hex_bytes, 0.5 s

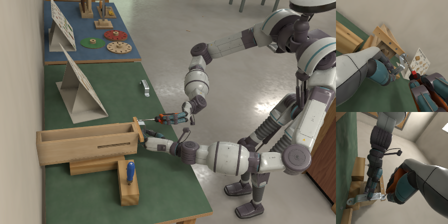R 102 925 1175, -94 10 -34, 25 -51 -83, 39, tips 18 27 153, 31 84 155, 7 88 155. L 18 991 1144, -44 23 87, 89 0 46, 2, tips 22 -50 152, 29 -72 154, 6 -73 153. Base. Camera 1888, 8 60 80, 99 -13 0

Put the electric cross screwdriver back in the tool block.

7B78057F97DD7BB806CC88097F2800800800800800800800800800800800800800FFF800800800800800800800800800800800800
